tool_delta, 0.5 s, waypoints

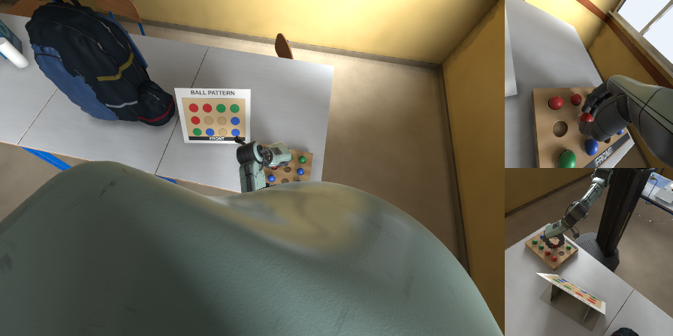R 88 892 427, 0 100 0, 85 0 53, 20, tips 20 35 148, 30 73 150, 8 75 150, -14 49 72. Camera 1717, 0 91 41, 100 0 0

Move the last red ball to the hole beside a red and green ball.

R500500490500500500485t500507498i500497499m500495498r500502496
